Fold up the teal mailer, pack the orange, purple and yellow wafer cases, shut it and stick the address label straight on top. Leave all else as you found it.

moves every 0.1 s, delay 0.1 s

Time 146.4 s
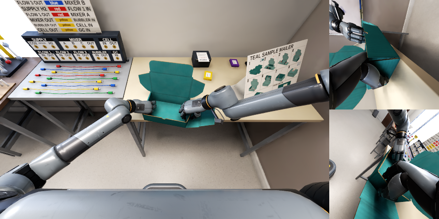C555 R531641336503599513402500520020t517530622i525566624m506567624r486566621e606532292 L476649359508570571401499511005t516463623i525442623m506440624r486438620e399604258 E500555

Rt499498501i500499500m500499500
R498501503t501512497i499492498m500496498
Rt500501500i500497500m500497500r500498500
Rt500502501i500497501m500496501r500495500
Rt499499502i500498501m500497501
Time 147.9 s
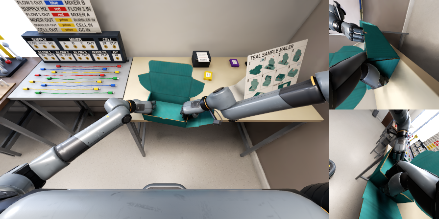C555 R530642337503599514402500520000t517540623i524554625m506553623r487550621e606534292 L476649359508570571401499511005t516463623i525442623m506440624r486438620e399604258 E500555

hold
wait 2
R499502504
R499503505
R499503506
hold
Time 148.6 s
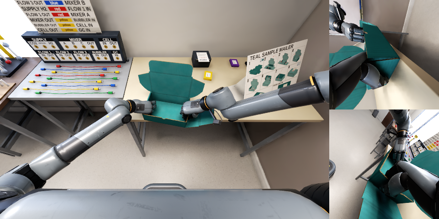C555 R530643337502599513402500520000t517540623i524554625m506552624r487549621e605534293 L476649359508570571401499511005t516463623i525442623m506440624r486438620e399604258 E500555

hold
hold
R499505505
R498507506
R499506505
hold
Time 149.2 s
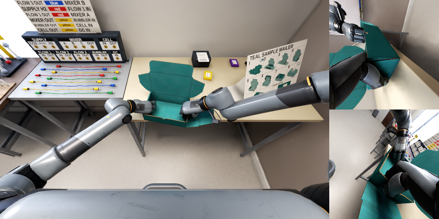C555 R530644338502599514402500520000t516539623i524553625m506552624r487550621e605535294 L476649360507570571401499511005t516463623i524442623m506441624r486438620e399604258 E500555

R499503504
hold
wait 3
R499504505498500500500
R499505506497500500500
R500506506496500500500
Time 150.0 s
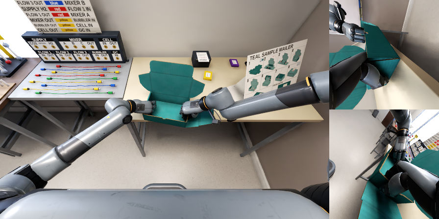C555 R530644338502599512402500519000t516539623i524553625m506552624r487550621e604535295 L476649360506570571401499510005t516463623i524443623m506441624r486438620e400604258 E500555

R500506505496501500500
R499505504
hold
hold
hold
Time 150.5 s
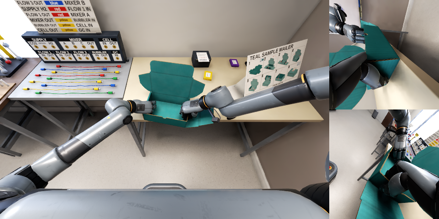C555 R530645339502600509402500520000t516539623i524553625m506552624r487550621e602535296 L476649359506570571400498510005t515463623i524443623m506441624r486438620e400605257 E500555

hold
hold
Ri498480489m500493496r500493497
hold
hold
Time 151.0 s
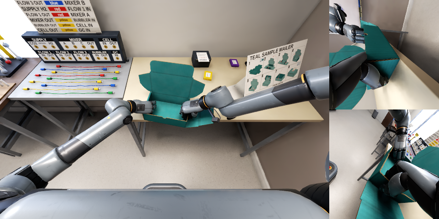C555 R530645338502600508402500520000t516539623i524553625m506552624r487550621e602535296 L476649359506570571400498510005t515463623i524443623m506441624r486438620e400605257 E500555

hold
L497517501
L497518501
L497519501
hold
L497520501
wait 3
L497521501
Ri498480490m500493497r501492496
L497520501
hold
hold
L497519501503505498500
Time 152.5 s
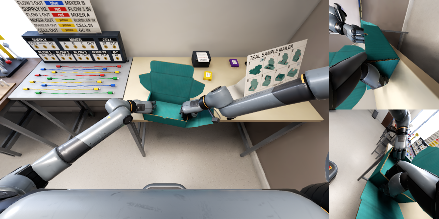C555 R530645339502600509402500520000t516539623i524553624m506552624r487550621e602535296 L476649360506570571400498510005t515463623i524443623m506441624r486438620e400605258 E500555

L497518502502508498500
L497517502501509498500
L497516503501509498500
L497515503500509498500
L497514503500509498500
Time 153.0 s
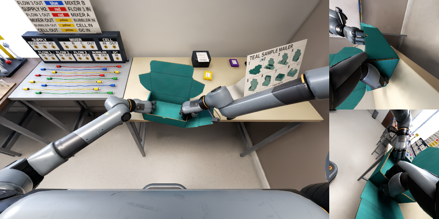C555 R530645338502600508402500520000t517540623i524553624m506552624r487549621e602535296 L476649360510571570401498516006t515465623i524444623m506442623r486438620e397601262 E500555

L497513503500508497500
Lt504485495
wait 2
L498515500
L498517500
Rt506532484i498478490 L498519500
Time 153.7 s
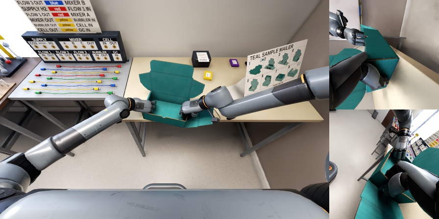C555 R530645338502600508402500520000t517540623i524554625m506552624r487549621e602535296 L476649360512572568402498520006t514466623i524445622m506443623r486438620e396598264 E500555

L497520500
hold
L497521500
hold
hold
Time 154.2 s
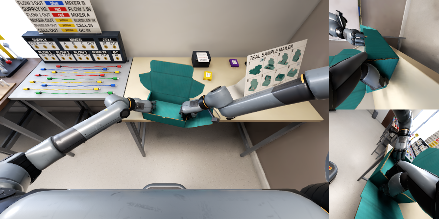C555 R529645339502600508402500520000t517540623i524554625m506552624r487549621e602535296 L476649361512572569402497521006t514466623i524445622m506443623r486438620e396598265 E500555

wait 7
L497522500
hold
hold
R501504505501500499500t505531484i498478488m500494497r501492495
R501503504
R501502504501500499500
R501502504502500499500
R500502504502500499500
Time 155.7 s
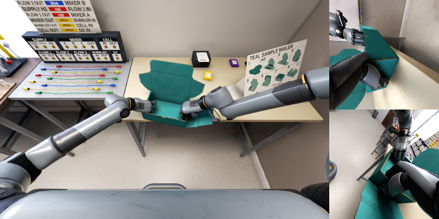C555 R530645338502599510402500520000t517540623i524554625m506552624r487548620e603535296 L476649361513572568402498521006t514466623i524445622m506443623r486438620e396598265 E500555

R501503504502500499500
R501503504
hold
hold
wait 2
L498521500503504498500t505476491i499507498m500503499r500501500
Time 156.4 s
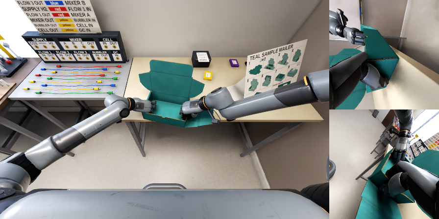C555 R530644338502599513402500520000t517540623i524554625m506552624r487548620e604536295 L476649361513572568402499520006t514466623i524445622m506443623r486438620e396598265 E500555

L498520501505504498500t507467484i499512495m500506497r500503500
L498519501506504497500t507466484
L498518501506504496500t506466484i499513494m500506497r500503499
Rt504531485r500494496 L498517501506504495500r500503499
L499517502507503494500
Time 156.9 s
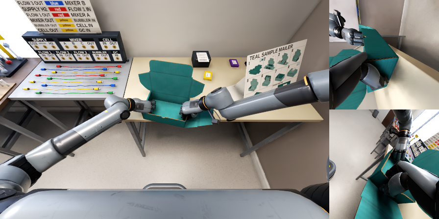C555 R529644338502599513402500519000t517540623i524554625m506552624r487548620e604536295 L476649361512568572402495521004t515465623i524445623m506444622r486442619e396599263 E500555

R501504505 L499517503507503493500
L499517503507503493500
Ri498477489r500495497
hold
hold
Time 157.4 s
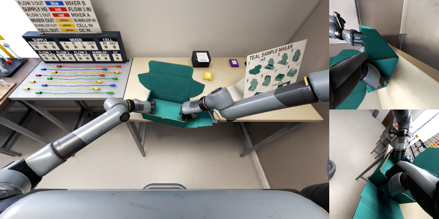C555 R529644338502599513402500519000t517540623i524554625m506552624r487548619e604536295 L476648361513565575402495520004t515465623i524445623m506444622r487443619e397601261 E500555

hold
hold
hold
Ri498477488r500496498
hold
hold
R499503505499500500500
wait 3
R501504506500500499500t503528487i498479490r500497498 L499517504501502495500
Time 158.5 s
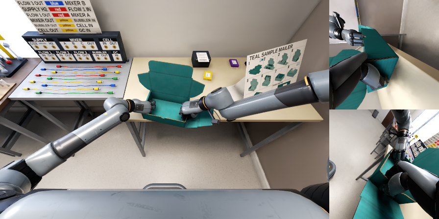C555 R529644338502599512402500519000t517540623i524554625m506552624r487548619e604536295 L476648361512565575402495521004t516465623i524445623m506444622r487443619e397601261 E500555

R502505507t501513495i499490496m500498499r500499499 L499516504498502495500
Rt500499500i500500499m500501500r500500499 L500514503496502495500
R501503504i500500499r500499500 L500511502497503497500
Rt500499500i500501500r500501500 L500508502497504497500
R501501502m500501500 L499507501495503498500e501497506
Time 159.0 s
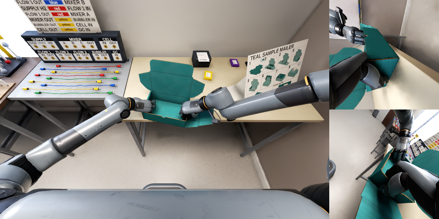C555 R530644338503599513402500519001t517538623i524556625m506554624r487550620e605535294 L476649360512573567402498519004t514464623i524444623m506443623r486442619e397598264 E500555

Rt500498500i500502500m500502500r500503500 L500506501494502499500
R500498502t500497500i500503500m500504500r500505500 L500505500493501500500
R499483499t500491500i501509499m500509500r499512501 L500505500495501500500
R498467496t500497500i500502500m500503500r499508501
R496460497t500494500i500505500m500507500r499509501
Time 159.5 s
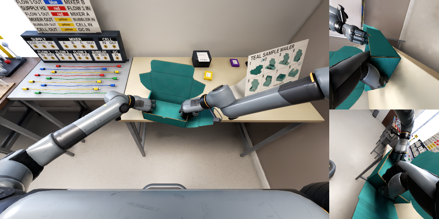C555 R530637337503599513402500519014t517531624i525563625m506561624r486560621e604528291 L476649360513578561402500520003t514463622i524444623m506443623r486442620e397598265 E500555

R493461501501501499500t500494500i501506500m500507500r499508500
R482472514505501499500i501506500
R470484527508501498500
R464493534509500498500 L500506500
R463495536510500498500
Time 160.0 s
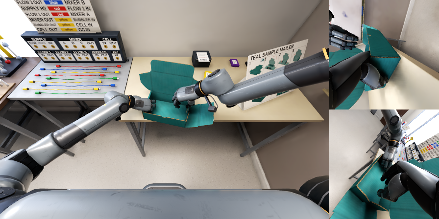C555 R520624344505598521402501521026t517526623i525568625m506568624r486568621e599519293 L476649360513578562402500520003t514463622i524444623m506443623r486441620e397598266 E500555

R462497534510501498500
R461498532510501498500
R457501527507500499500
R453505521504500500500
R452509516
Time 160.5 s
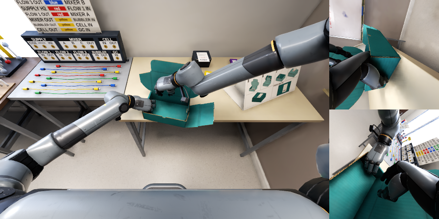C555 R496623362509593536402501522026t517526623i525568625m506568624r486568621e578524307 L476649360513578562402500520003t514463622i524444623m506443623r486441620e397598266 E500555

R456511513
R472513508
R490515503
R499511501 Lt508469485i499516493r500503499
R501504501
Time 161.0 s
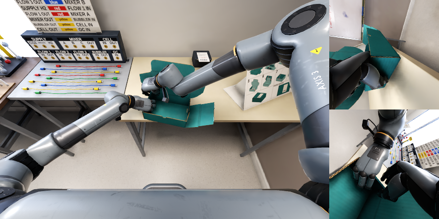C555 R484629365509593536402501522026t517526623i525568625m506568624r486568621e567530311 L476649360513578562402501520003t514463622i524444623m506443623r486441620e398598266 E500555

hold
hold
hold
hold
R501500500
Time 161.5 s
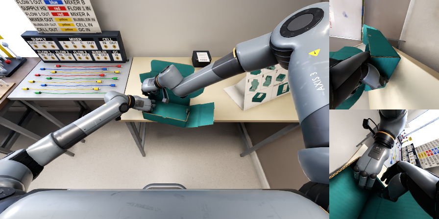C555 R484629365508593536402500522026t517526623i525568625m506568624r486568621e568532312 L476649360513578562402500520003t514463622i524444623m506443623r486442620e397598266 E500555

R501500499
R501500500
hold
hold
R501503501
R502505500 Lt507475489i499512495m500506498r500502500
